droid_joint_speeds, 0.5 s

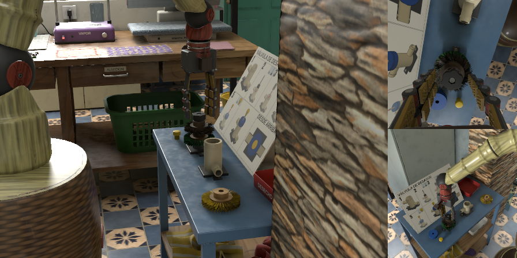R joints -43 22 35 76 0 47 114, 493 428 122, -1 0 -100, -95 -31 1, 60. Torso joints 247. Camera 229 -1057 588, 16 93 -33, 99 -17 -1

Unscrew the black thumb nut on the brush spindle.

[0.00, 0.00, 0.00, 0.00, 0.00, 0.00, 0.00, 0.79, 0.000]
